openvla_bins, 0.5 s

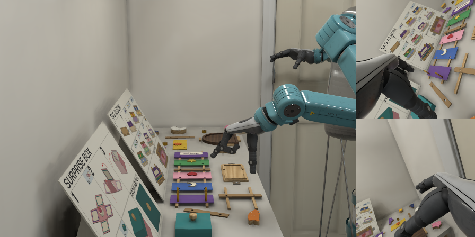R 438 -233 1923, -75 48 -45, -65 -39 65, 96, tips 15 -12 123, 21 106 124, 4 106 125. L 144 114 1225, -24 95 19, 82 30 -48, 72, tips 15 12 123, 16 -106 124, 6 -44 74. Base. Camera 552, -2 -97 -24

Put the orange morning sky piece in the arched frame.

128 128 128 128 128 128 255 128 128 128 128 128 128 128 128 128 154 127 88 112 124 103 191 128 128 128 128 128 128 128 128 128 128 128 128
